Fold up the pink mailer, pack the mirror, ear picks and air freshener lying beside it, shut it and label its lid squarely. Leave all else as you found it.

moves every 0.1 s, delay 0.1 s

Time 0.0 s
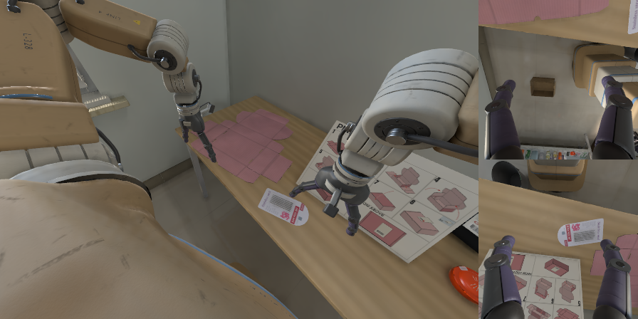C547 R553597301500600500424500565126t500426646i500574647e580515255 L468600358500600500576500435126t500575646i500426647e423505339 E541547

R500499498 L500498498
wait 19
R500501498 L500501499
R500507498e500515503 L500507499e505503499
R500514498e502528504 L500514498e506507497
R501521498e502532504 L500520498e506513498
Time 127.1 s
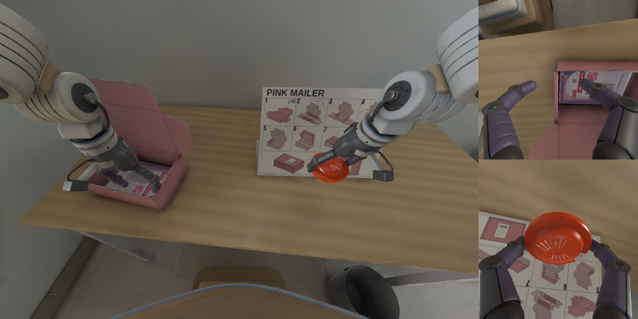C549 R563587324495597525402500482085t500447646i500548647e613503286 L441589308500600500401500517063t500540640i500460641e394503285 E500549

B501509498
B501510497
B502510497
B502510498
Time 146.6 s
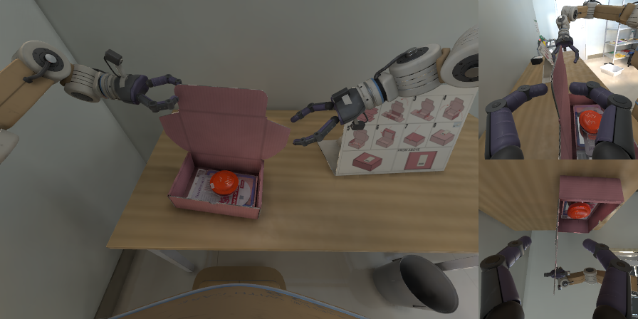C549 R542572343426567511486501401075t500452646i500542644e625518285 L468552353600507496495511401028t500523630i500479630e396544298 E500549

R494503498t500507495i500488489 L502498497t500497500i500505500
R497501498t500509492i500497494 Lt500496500i500505500
Rt500509489i500497498 Lt500496500i500505500
Rt500511488i500498499 Lt500496500i500505500
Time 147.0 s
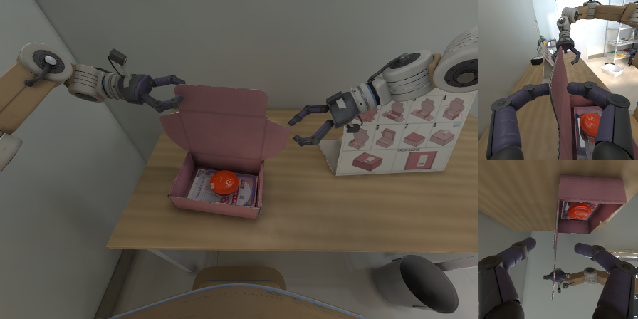C549 R540574342426567511486502401052t500462639i500530631e624519286 L469552352600507496495512401017t500519630i500485630e396547297 E500549

Rt500509491 Lt500496500i500505500
Rt500505501i500494498 Lt500496500i500505500
Rt500494505i500499500 Lt500496500i500505500
Rt500498500 Lt500496500i500505500
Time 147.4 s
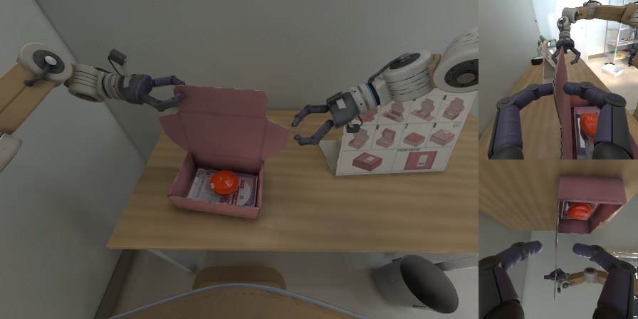C549 R540574342426567511486502401040t500470633i500526630e624519286 L469552352600507496495512401008t500514630i500490631e396547297 E500549

Rt500501495 Lt500496500i500505500
Rt500505495 Lt500496500i500504500
L501499495511500498500t500496500i500501500
Rt500503499i500494498 L500500491531500495500t500497497i500507496
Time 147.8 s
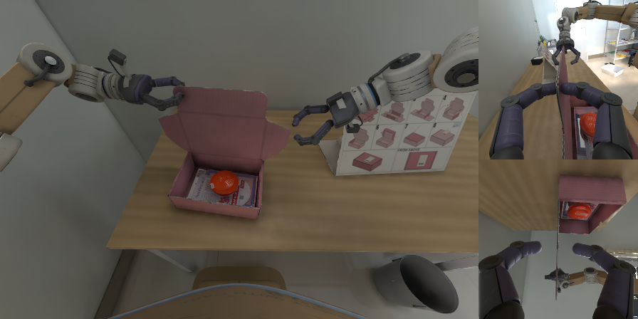C549 R540574342426567511486502401041t500470630i500527630e624519286 L469551352600507496495514401000t500510631i500494631e396547297 E500549

Rt500501500i500501500 L499502486544500493500t500493494i500514490
L498505483548500492500t500489491i500520484
Ri500503501 L498509482548500492500i500520485
L498513482548500493500
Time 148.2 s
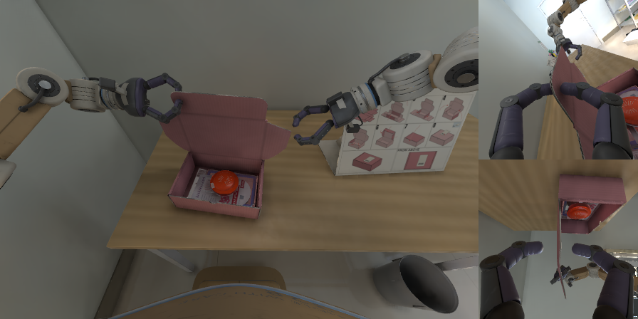C549 R540574343426567511486502401039t500471630i500527630e624519286 L469552347600499498500571429002t500511630i500492631e389556291 E500549

L498518483549500493500e488511485
L498522486548500493500t500489492i500522484e492507489
L499525489550500492500e498505496
L499527494549500492500
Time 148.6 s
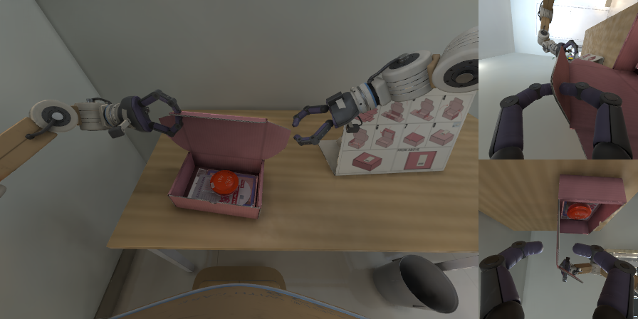C549 R540574343426567511486502401040t500471630i500528630e624519286 L468561340599490493510599504000t500510630i500493631e384562284 E500549

L500528501547500493500
L501529508544500493500
L501522509532500495500
L501510504515500498500
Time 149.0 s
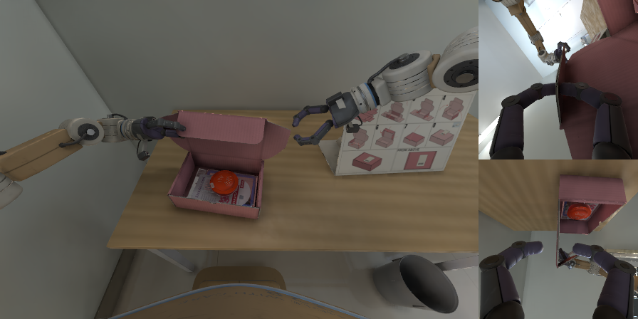C549 R540574343426567511486502401040t500471630i500528630e624519286 L468572342598487486519580557000t500509629i500494630e388561288 E500549

L500503499504499500500
hold
hold
hold
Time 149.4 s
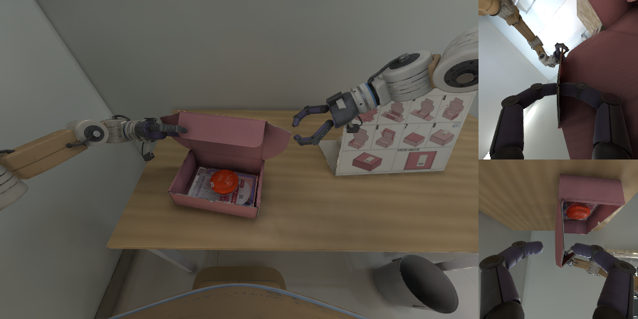C549 R540574343426567511486502401040t500471630i500528630e624519286 L468573343598487486519574564000t500509629i500494630e390561290 E500549

hold
R499499499
hold
R499499499
hold
Lt500491494i500519485
L500500499497500501500t500493496i500515489
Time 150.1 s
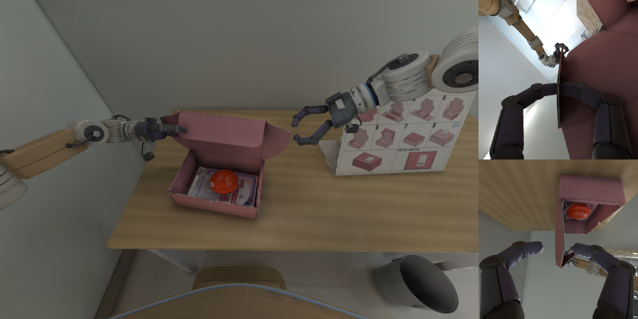C549 R540574343426567511486502401040t500471630i500528630e624519286 L468573343598487486519574564000t500509629i500494630e390561290 E500549

L499494496486500502500t500498499i500506497
L499488493474500504500t500501500i500499500
L499485491468500505500t500503500i500497500
L499484491467500505500t500505500i500495500
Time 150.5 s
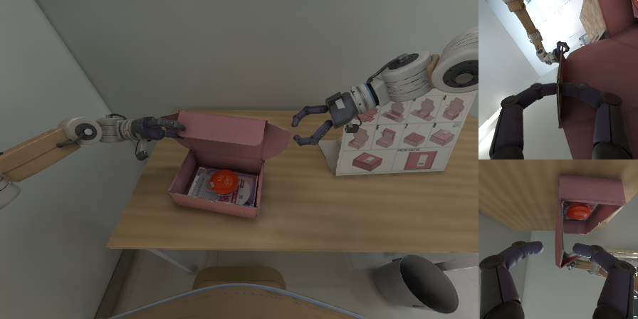C549 R540574343426567511486501401040t500471630i500528630e624519286 L468570341599488489515589543000t500510629i500493631e388562287 E500549

L498483495468500504500t500516501i500481499
L495483498469501504500t500517500i500476498
L490483501470501504500t500512500i500477497
L482485502474500504500t500505500i500492500
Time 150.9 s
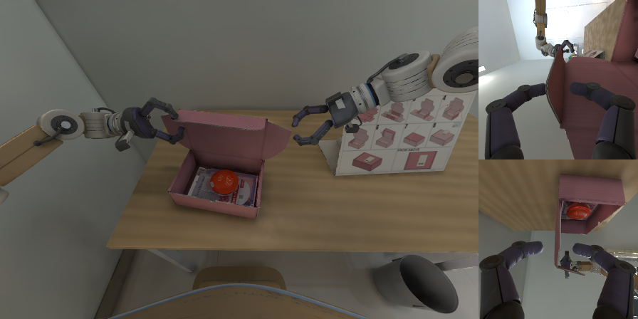C549 R540574343426567511486502401040t500471630i500528630e624519286 L466563340599491494509600496035t500526630i500474630e384563283 E500549

L468489505484501504500i500501501
L460494507496503503500
L469498508512506504500
L482501507525510506500
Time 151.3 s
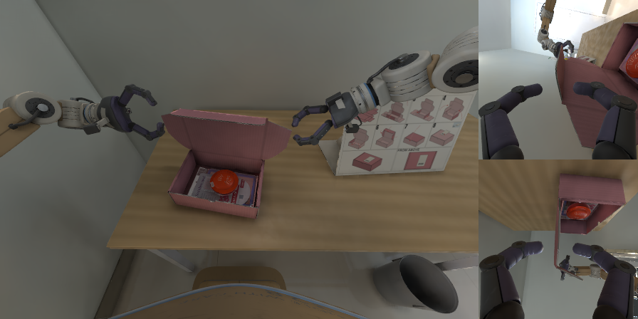C549 R540574343426567511486502401040t500471630i500528630e624519286 L452560343600495493504598479041t500528630i500471630e382554284 E500549

L488502507533512507500
R501499499 L487503507540514509500
L487505506545516510500
L488505505547518510500
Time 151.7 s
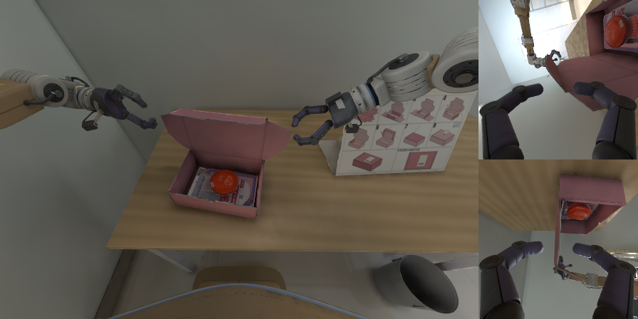C549 R540574343426567511486502401040t500471630i500528630e624519286 L445563347595519475492592539040t500528630i500472630e393536295 E500549

L488505506548518510500
L488505505547517509500
L488506505546517509500
L488506505545517510500
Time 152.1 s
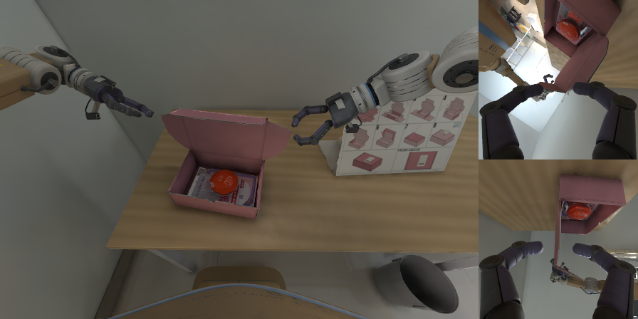C549 R540574343426567511486502401040t500471630i500528630e624519286 L439567350583551476500542591040t500528630i500472630e395527296 E500549

L494507506541515509500
L510511510529510505500e506482498
L522515512516505503500e514494506
L517510508506502502500e512502508
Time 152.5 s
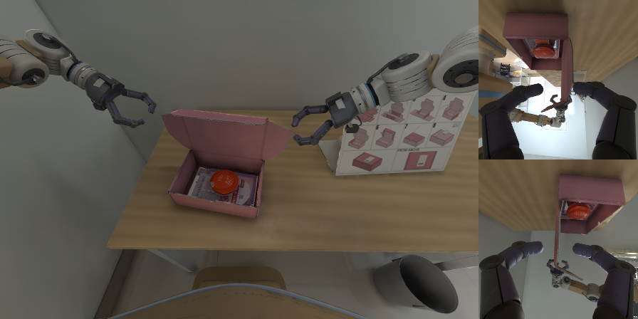C549 R540574343426567511486502401040t500471630i500528630e624519286 L441573356574566490514500599040t500528630i500472630e397519295 E500549

hold
L501499498
hold
R498500498500501500500t500506500i500495500 L502500499501500500500t500495500i500505500
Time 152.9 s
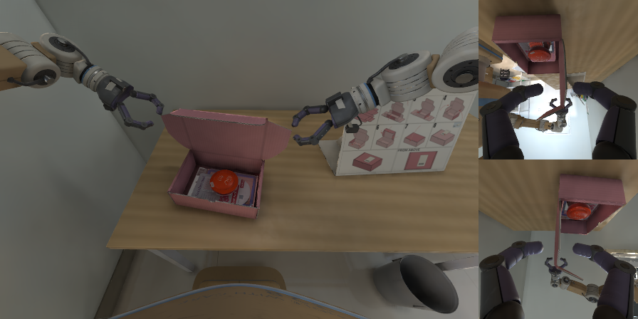C549 R540574343426567511486502401040t500471630i500528630e624519286 L443574356574567490514499599040t500528630i500472630e397519295 E500549

R492507498501502500500 L510506502502502500500
R485513498502503499500i500495500 L517512503501503500500i500505500
R482515501t500503500i500495500 L520516500501502500500t500498500i500505500
R483514502501501500500i500495500 L518515497t500498500i500505500
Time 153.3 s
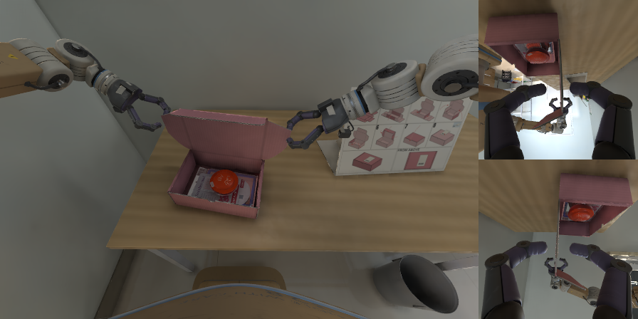C549 R534579343427567515483503402028t500477630i500522630e622521289 L449579357573567489518497598029t500523630i500477630e401522298 E500549

R490507500t500502500i500495500 L510507496t500498500i500505500
Rt500503500i500495500 Lt500497500i500505500
R500499498t500503500i500495500 Lt500497500i500505500
Rt500504500i500495500 Lt500496500i500505500
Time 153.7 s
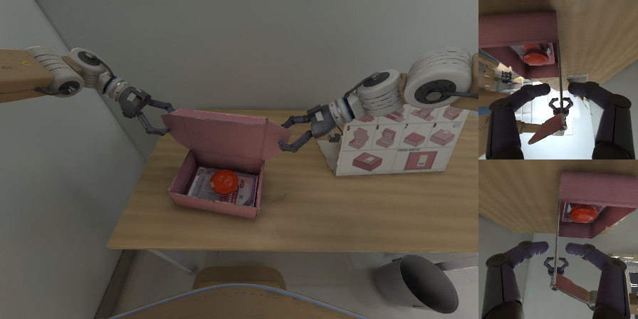C549 R531581343427567515483504402020t500480630i500517630e621523290 L452581357573567489518496598022t500521630i500482630e401521298 E500549

Rt500504500i500495500 L500499499t500496500i500505500
Rt500504500i500495500 Lt500496500i500505500
Rt500504500i500495500 Lt500496500i500505500
Rt500504499i500495500 Lt500496500i500505500
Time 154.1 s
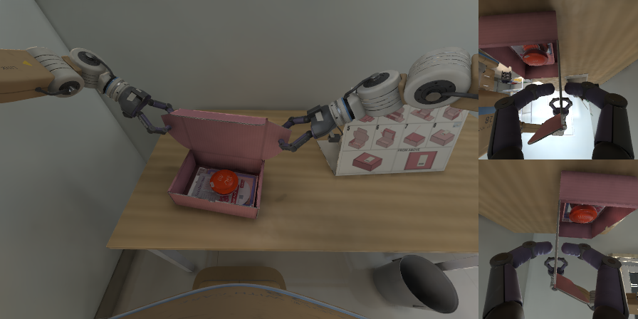C549 R531581343427567515483504402010t500485630i500511630e621523290 L452581357573567489518496598011t500516630i500488630e401522298 E500549

Rt500504499i500495500 Lt500496500i500505500
Rt500504500i500495500 Lt500496500i500505500
Rt500504500 Lt500496500i500504500
R500498499500503500500t500499500i500499500 L500498498500497500500t500500499i500501500
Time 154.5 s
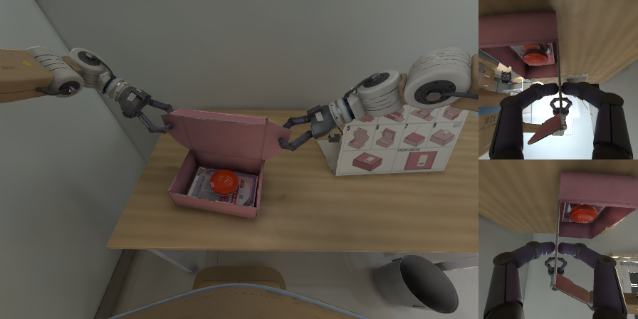C549 R531581343427567515483504402001t500489630i500506631e621523290 L452581357573567489518496598001t500512631i500494631e401522298 E500549

R500499497500515501500t500503497i500492495e506498494 L500498496500484499500t500496496i500507495
R499499494500527501500t500508494i500485489 L500499494500472498500t500492494i500514490
R497499491500532501500t500512492i500482487 L499499489500468499500t500488492i500517487e462486467
R496499491500533501500 L499499488500466499500e461498466
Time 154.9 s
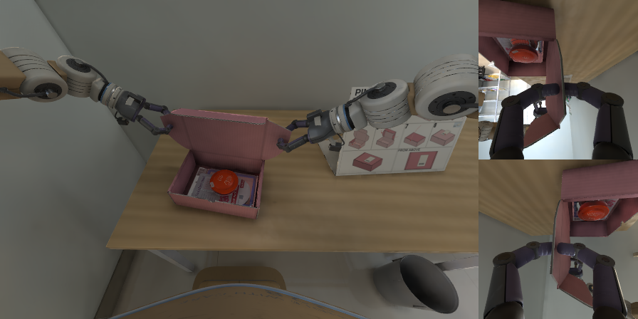C549 R531581342434566534456503410000t500489629i500505630e623522288 L452581356575565510489497599000t500511629i500495630e394515291 E500549

R496499490500533501500t500512492i500481486 L500499488500466500500t500488493i500518488e466507470
R495499490500533501500 L502499488499467500500e473514477
R493500491501532501500t500513492i500481486 L503499488499469499500i500518487e482515485
R491500491501530501500 L505500487500470499500e493507494
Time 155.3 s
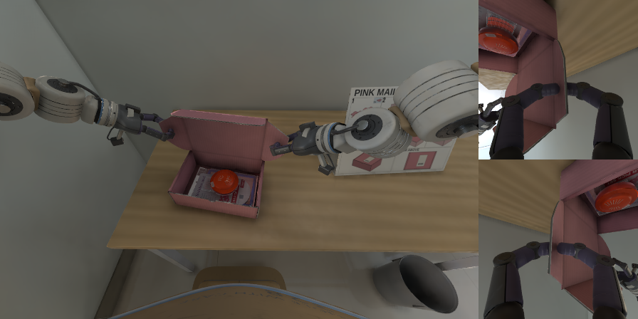C549 R529582339460565564416502446000t500489630i500506630e606510296 L453581352559565548438498578000t500511630i500494630e377519277 E500549

R488499491500530501500 L508500487500470500500e506496506
R485498492500531501500e383461490 L513500486500469500500e522483519
R482498495501528501500e400475479 L518499486500471499500e541471530
R480498496501521501500e428491479 L522499488500475499500e560464535
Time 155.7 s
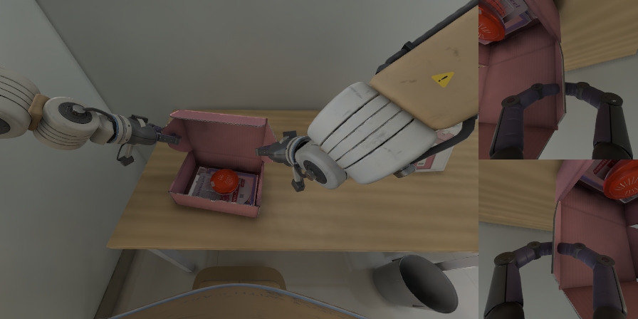C549 R524582336489565575401502484000t500491630i500505630e562494293 L457582347533565568410499544000t500510630i500495630e386512283 E500549

R486499497500512501500e460498486 L518498493501484499500e551472525
R494499498500505501500 L511498497e525488510
Le508498503
hold
